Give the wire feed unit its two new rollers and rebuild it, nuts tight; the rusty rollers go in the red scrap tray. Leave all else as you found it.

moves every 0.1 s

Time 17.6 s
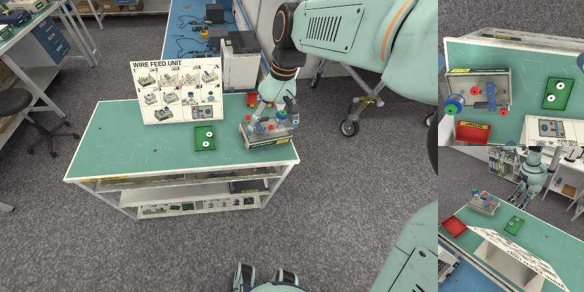C554 R539599347501600500405501532142t500418647i571541647m429541647e550516263

hold
B503499503
B513498511
B525496522
B537495533
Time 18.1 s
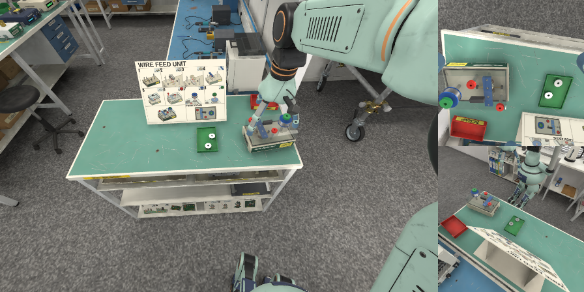C554 R540599347501600500405501532142t500418647i571541647m429541647e550516262

B547494542
B555493548
B560492553
B561492555
B562492555
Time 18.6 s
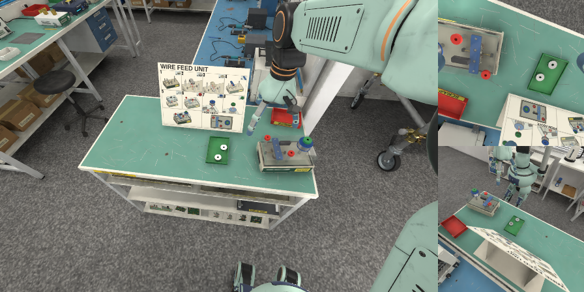C554 R539599347501600500405501532142t500418647i571541647m429541647e549516260

B559493552
B553494547
B545494541
B534495531
B523497521
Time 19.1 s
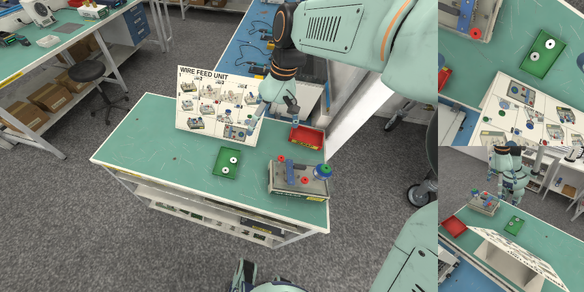C554 R539600347501600500405501532142t500418647i571541647m429541647e549516262

B511498510
hold
hold
hold
hold
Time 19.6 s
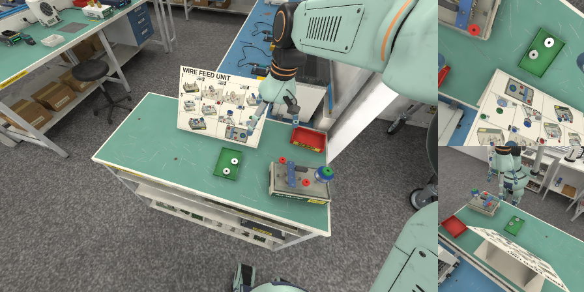C554 R539599347501600500405501532142t500418647i571541647m429541647e550516264

hold
hold
hold
hold
hold
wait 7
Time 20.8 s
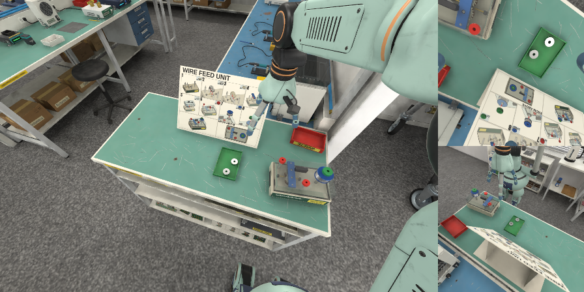C554 R539599347501600500405501532142t500418647i571541647m429541647e550516263

R504498498500509500500t500508500i493496500m507496500
R508497496500521500500t500512500i490494500m510494500
R513498494500535500500t500511500i490494500m510494500
R519500492500547500500t500509499i491495499m509495499
R524503490500553500500t500506500i491495500m509495500
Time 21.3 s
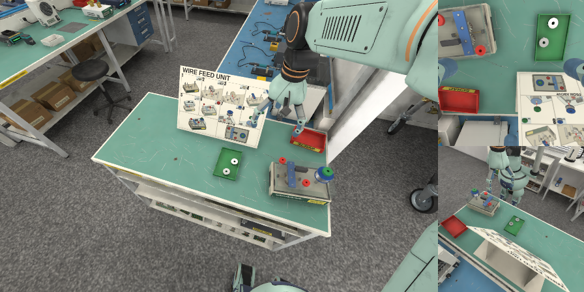C554 R546599344501600500441500580118t500432647i558533647m442533647e552515261

R528505488500554500500t500505500i490495500m510495500
R530507487500554500500t500505500i490494500m510494500
R532508486500556500500t500507500i490494500m510494500
R531509486500555500500t500508500i490494500m510494500
R531511486500555500500t500508500i490494500m510494500
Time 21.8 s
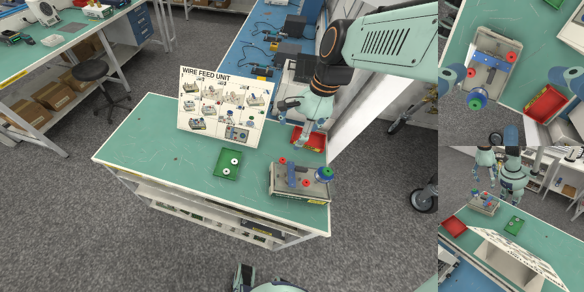C554 R563603336500600500540500592089t500442647i543525647m457525647e556512255

R531511487500555500500t500508500i490494500m510494500
R531512487500555500500t500508500i490494500m510494500
R530513487500554500500t500509500i489494500m511494500
R530515487499554500500t500511500i489494500m511494500
R529516487499554500500t500512500i495497500m505497500
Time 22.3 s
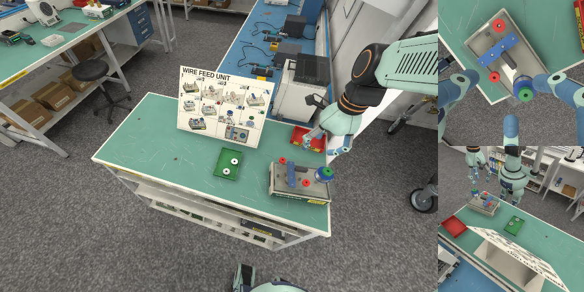C554 R580611329500600500599500511057t500456647i528516647m472516647e560511253

R528517488500555500500t500512500i495497500m505497500
R528519488500556499500t500512500
R527521488500556499500t500505498i491495497m509495497
R523523490500555500500t500517493i476486488m524486488
R518522492500554500500t500505499i495497498m505497498
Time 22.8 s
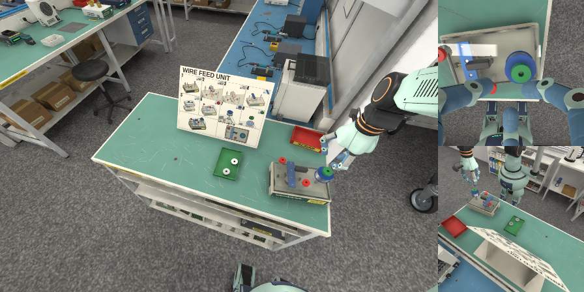C554 R594622323500600500559500419021t500474643i513508642m487508642e565513254

R512520494499554500500t500513497i488493495m511493495
R507516497500550500500t500494504i514508506m486508506
R503512499500537500500
R501508499500524500500
R501505500500511499500t500497501
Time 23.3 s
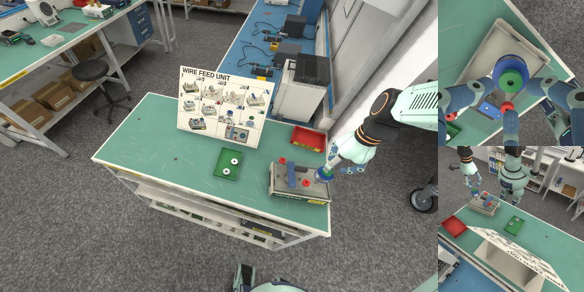C554 R597629321500600500492500400040t500471647i524514646m476513646e567515257

hold
R500501500500500500500
hold
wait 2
R499503500
R498506500
